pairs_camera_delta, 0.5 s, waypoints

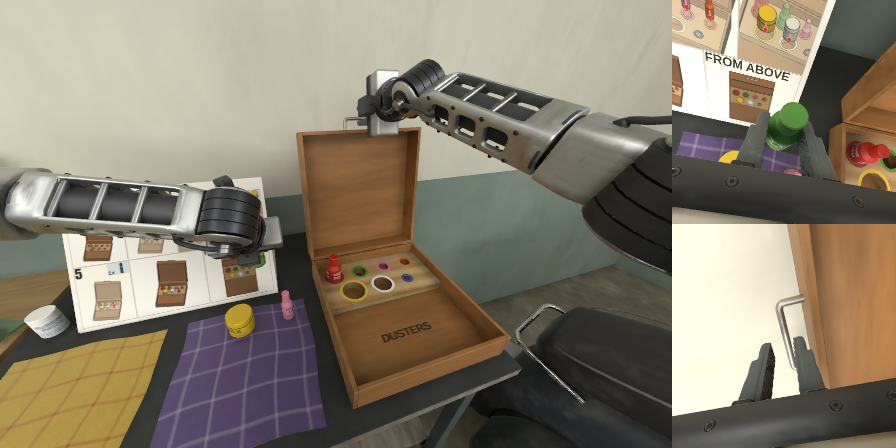R 63 -257 529, -29 -27 92, 7 95 30, 22. L -167 49 462, -21 27 94, 96 -15 25, 30. Base. Head 15 30. Camera 451, 0 -86 -50

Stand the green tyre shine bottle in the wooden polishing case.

R: position x=+81 y=+85 z=-106 rotation rx=-8.5 ry=+0.9 rz=-15.7 | L: position x=+148 y=-14 z=+58 rotation rx=+0.0 ry=+0.0 rz=+0.1 grip=-30 | base forward=+0 left=+0 turn_left=+0.0
